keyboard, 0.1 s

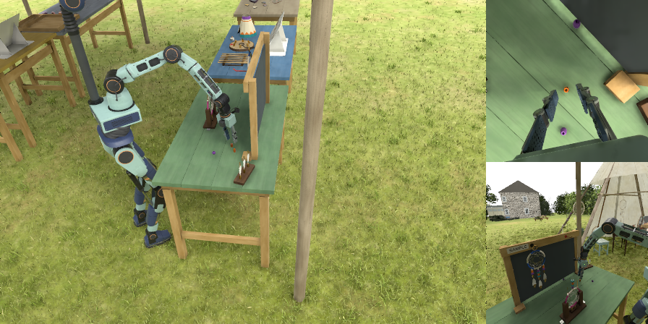R -131 1293 1874, 12 98 14, 78 -1 -63, 46. Base. Camera 1360, -3 62 78, 100 5 0

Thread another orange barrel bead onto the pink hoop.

> f9 x15
